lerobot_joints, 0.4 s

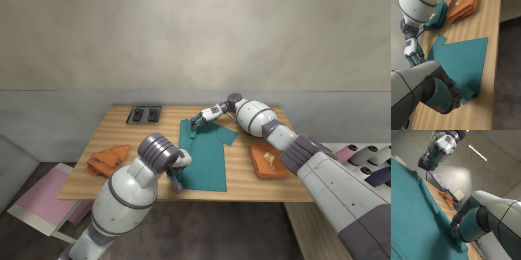R joints 76 20 -59 47 130 -83 -117, 781 -4 46, 0 64 -77, -46 68 57, 0, tips 20 52 153, 31 67 155, 5 66 154. L joints 33 20 -32 136 13 -111 -9, 474 94 97, -1 40 -91, -70 65 29, 0, tips 19 -49 153, 31 -61 154, 5 -64 154. Torso joints 488. Base. Head 0 48. Camera 190 0 671, 67 0 -74, 0 -100 0
{"right_j1.pos": 76.5, "right_j2.pos": 19.9, "right_j3.pos": -59.1, "right_j4.pos": 46.8, "right_j5.pos": 129.8, "right_j6.pos": -82.7, "right_j7.pos": -117.4, "right_grip.pos": 0, "right_thumb_x.pos": 19.9, "right_thumb_y.pos": 51.5, "right_thumb_z.pos": 152.7, "right_index_x.pos": 30.9, "right_index_y.pos": 66.8, "right_index_z.pos": 154.6, "right_middle_x.pos": 5.2, "right_middle_y.pos": 65.5, "right_middle_z.pos": 153.7, "left_j1.pos": 33.0, "left_j2.pos": 20.0, "left_j3.pos": -31.7, "left_j4.pos": 136.2, "left_j5.pos": 13.3, "left_j6.pos": -110.9, "left_j7.pos": -8.8, "left_grip.pos": 0, "left_thumb_x.pos": 18.6, "left_thumb_y.pos": -49.0, "left_thumb_z.pos": 152.8, "left_index_x.pos": 30.7, "left_index_y.pos": -61.1, "left_index_z.pos": 154.4, "left_middle_x.pos": 5.4, "left_middle_y.pos": -63.7, "left_middle_z.pos": 154.3, "t1.pos": 488.2, "forward.pos": 0.0, "left.pos": 0.0, "turn_left.pos": 0.0, "pan.pos": 0.0, "tilt.pos": 48.0}

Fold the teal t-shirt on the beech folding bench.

{"right_j1.pos": 76.6, "right_j2.pos": 19.6, "right_j3.pos": -59.0, "right_j4.pos": 45.9, "right_j5.pos": 129.7, "right_j6.pos": -83.2, "right_j7.pos": -117.8, "right_grip.pos": 28, "right_thumb_x.pos": 21.2, "right_thumb_y.pos": 31.4, "right_thumb_z.pos": 153.0, "right_index_x.pos": 30.0, "right_index_y.pos": 84.3, "right_index_z.pos": 154.7, "right_middle_x.pos": 5.5, "right_middle_y.pos": 84.6, "right_middle_z.pos": 154.5, "left_j1.pos": 33.0, "left_j2.pos": 20.0, "left_j3.pos": -31.7, "left_j4.pos": 136.2, "left_j5.pos": 13.3, "left_j6.pos": -110.9, "left_j7.pos": -8.8, "left_grip.pos": 0, "left_thumb_x.pos": 20.4, "left_thumb_y.pos": -52.0, "left_thumb_z.pos": 152.2, "left_index_x.pos": 31.7, "left_index_y.pos": -65.1, "left_index_z.pos": 154.4, "left_middle_x.pos": 5.5, "left_middle_y.pos": -63.5, "left_middle_z.pos": 154.3, "t1.pos": 488.2, "forward.pos": -0.1, "left.pos": 0.0, "turn_left.pos": 0.0, "pan.pos": 0.0, "tilt.pos": 47.9}
